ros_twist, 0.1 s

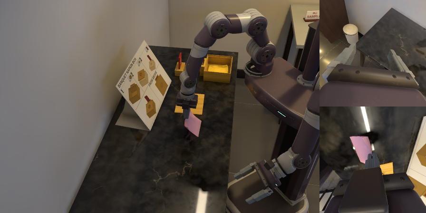R 404 -272 83, 3 -1 -100, 72 -69 3, 2. L 484 242 173, 80 -25 -55, -26 -96 6, 94. Base. Camera 1051 730 1226, -33 -66 -67, -87 49 -5

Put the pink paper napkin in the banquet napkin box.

right_twist: {linear: {x: -0.091, y: -0.051, z: 0.135}, angular: {x: 0.07, y: -0.06, z: -0.66}}
right_gripper: {position: 0.000}
left_twist: {linear: {x: -0.003, y: 0.002, z: 0.001}, angular: {x: 0.00, y: 0.00, z: 0.00}}
left_gripper: {position: 0.094}
cmd_vel: {linear: {x: 0.000, y: 0.000}, angular: {z: 0.00}}
